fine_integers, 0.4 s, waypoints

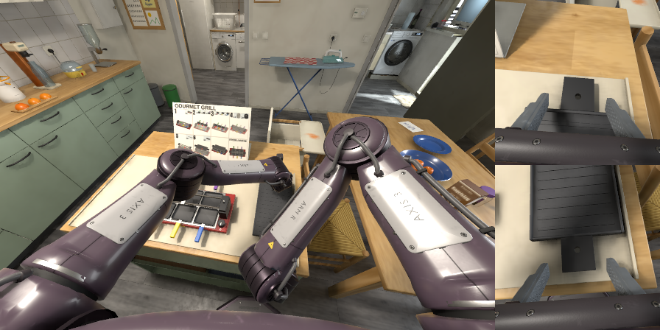R 315 -71 57, 50 -6 -86, -11 -99 0, 80. L 649 -109 57, 69 -7 -72, -11 -99 -1, 80. Base. Head 3 46. Camera 137 4 666, 69 4 -72, 5 -100 0
31477,-7137,5711,29991,-1645,8137,8024,64855,-10877,5660,28725,-1660,11672,7970,0,0,0,516,8040

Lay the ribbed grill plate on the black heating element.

32759,-7353,3452,30027,-1642,7993,4024,66529,-11167,3951,28715,-1529,11628,3969,2,-6,-1,533,8040
